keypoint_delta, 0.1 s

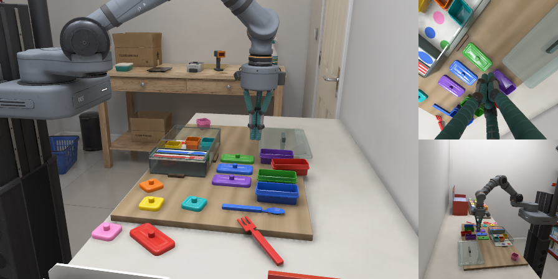R 132 312 942, -2 100 0, 24 0 97, 2. Base. Camera 409, 0 33 95, 100 0 0

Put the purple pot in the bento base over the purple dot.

R538507492505500503502500495 B500500500
